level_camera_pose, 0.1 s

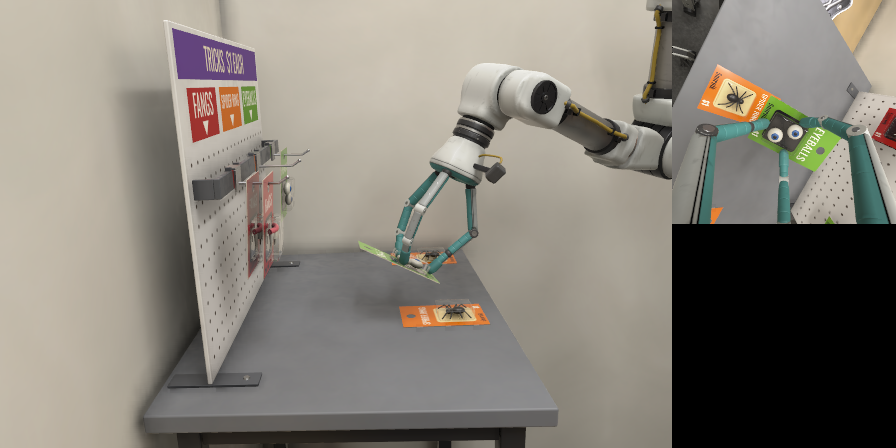R 109 275 818, -46 87 -14, -89 -46 6, 53, tips 0 -31 199, 29 17 199, -30 17 199. Base. Camera 1192, -1 25 97, 100 5 0
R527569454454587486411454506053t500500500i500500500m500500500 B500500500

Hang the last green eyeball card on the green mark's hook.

R520563467435574485424435505039t500506499i491495498m511496498
